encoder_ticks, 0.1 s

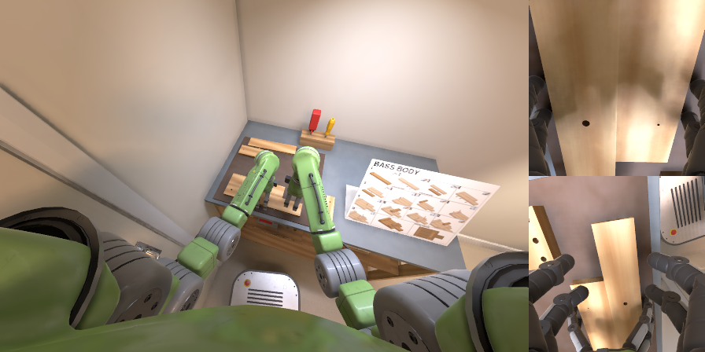R joints -17 -20 65 67 58 -146 -85, 446 -87 119, -1 0 -100, -94 33 1, 70, tips 18 -48 147, 18 37 146, -18 37 146, -18 -39 146. L joints -21 1 43 52 40 -118 -132, 505 37 25, 0 0 -100, 98 -21 0, 126, tips 19 78 144, 18 -77 144, -18 -78 145, -18 78 145. Torso joints 810. Base. Camera 103 7 794, 55 5 -83, 10 -100 0
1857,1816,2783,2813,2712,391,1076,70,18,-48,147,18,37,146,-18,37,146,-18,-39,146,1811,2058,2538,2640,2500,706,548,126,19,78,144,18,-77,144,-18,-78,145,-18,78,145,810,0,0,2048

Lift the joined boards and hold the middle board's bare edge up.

1857,1816,2783,2813,2712,391,1076,51,18,-38,147,18,25,146,-18,25,146,-18,-27,146,1811,2057,2538,2641,2500,705,548,126,19,71,146,18,-71,146,-18,-68,146,-18,68,146,810,0,0,2048
